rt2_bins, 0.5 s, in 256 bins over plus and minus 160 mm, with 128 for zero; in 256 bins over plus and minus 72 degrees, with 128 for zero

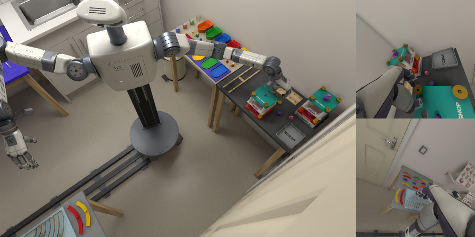R 391 -488 405, 0 0 -100, 100 0 0, 96, tips 15 -12 123, 21 106 124, 4 106 125, -13 107 122, -28 104 102. L 354 784 167, 0 0 -100, -64 -76 0, 36, tips 15 -22 124, 24 -73 125, 6 -72 125, -10 -41 60, -22 -40 54. Base. Camera 891 60 1276, -46 9 -88, 30 95 -6

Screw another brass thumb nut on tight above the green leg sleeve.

0 128 128 128 128 128 128 0 128 128 128 128 128 128 128 128 128 128 128 128 128 128 128 128 126 128 128 128 224 169 128 128 128 128 129 127 128 128 128 128 128 129 128 128 130 128 128 128
